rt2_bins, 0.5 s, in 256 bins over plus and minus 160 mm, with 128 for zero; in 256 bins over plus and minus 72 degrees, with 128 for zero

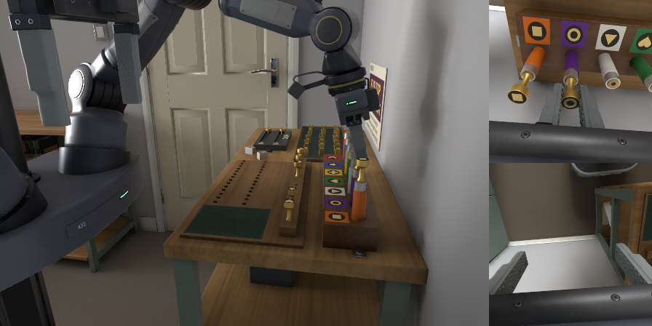R 377 -252 1091, 0 0 -100, 0 100 0, 110. L 660 78 944, 25 0 -97, 0 100 0, 19. Base. Camera 589 -552 1136, -21 92 -32, 98 21 -3

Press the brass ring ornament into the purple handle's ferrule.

0 128 128 128 128 128 128 0 127 128 127 128 128 128 180 128 128 128
